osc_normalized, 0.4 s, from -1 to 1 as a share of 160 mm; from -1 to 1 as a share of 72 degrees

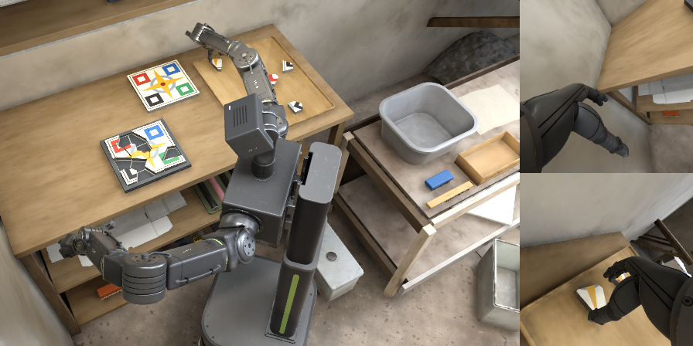R 418 -742 47, 0 0 -100, -46 -89 0, 61, tips 12 3 105, 20 76 106, 5 76 105, -9 34 55, -18 33 50. L 519 268 111, 0 -1 -100, -98 18 0, 79, tips 13 7 104, 20 -85 106, 5 -85 105, -8 -34 55, -18 -33 50. Base. Camera -92 844 1492, 10 -59 -80, -97 -25 6

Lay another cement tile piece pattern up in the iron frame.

[0.007, 0.003, -0.116, 0.005, -0.005, -0.006, -0.19, 0.000, 0.038, 0.000, 0.000, -0.034, 0.000, 0.000, -0.042, 0.000, 0.000, 0.000, 0.000, 0.000, 0.000, 0.000, 0.000, 0.000, 0.000, 0.000, 0.000, 0.000, -0.96, 0.000, 0.000, 0.000, 0.000, 0.000, 0.000, 0.000, 0.000, 0.000, 0.000, 0.000, 0.000, 0.000, 0.000, 0.000, 0.000, 0.000, 0.000]
